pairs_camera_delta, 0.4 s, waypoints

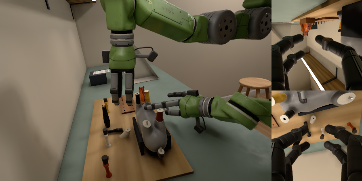R -34 20 467, 0 91 41, -5 41 -91, 30, tips 18 -23 147, 18 23 147, -18 22 147, -18 -23 146. L 111 45 589, -61 -2 80, -77 26 -58, 21, tips 18 4 145, 18 -33 147, -18 -33 146, -18 107 125. Base. Camera 359, -12 -92 -38

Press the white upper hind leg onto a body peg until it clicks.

R: position x=-20 y=+54 z=+41 rotation rx=-0.4 ry=+0.0 rz=+0.1 grip=+1 thumb thumb_x=+0 thumb_y=+1 thumb_z=-1 index index_x=+0 index_y=+0 index_z=+0 middle middle_x=+0 middle_y=+0 middle_z=+0 ring ring_x=+0 ring_y=+0 ring_z=+0 | L: position x=+4 y=+12 z=+4 rotation rx=+2.6 ry=+0.8 rz=-3.4 grip=+1 thumb thumb_x=+0 thumb_y=+0 thumb_z=+0 index index_x=+0 index_y=+0 index_z=+0 middle middle_x=+0 middle_y=+0 middle_z=+0 ring ring_x=+0 ring_y=-1 ring_z=+1 | base forward=+0 left=+0 turn_left=+0.0
